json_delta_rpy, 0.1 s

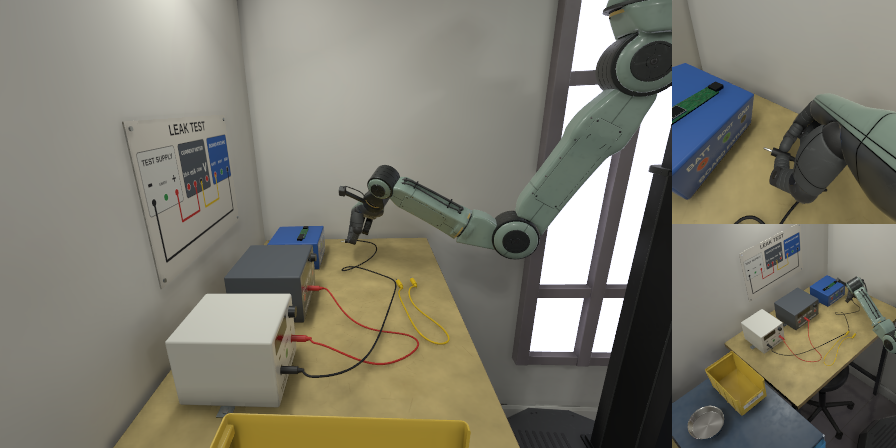R 677 -212 50, 32 4 -95, 10 -99 -1, 1, tips 23 38 129, 25 62 132, 8 54 75, -13 52 68. Camera 567 820 457, 14 -94 -32, -99 -13 -5

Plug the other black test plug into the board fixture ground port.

{"arm": {"position": {"x": 5.9, "y": -6.6, "z": -3.5}, "rotation": {"roll": -0.4, "pitch": 0.0, "yaw": -1.2}, "grip": 0.00}}
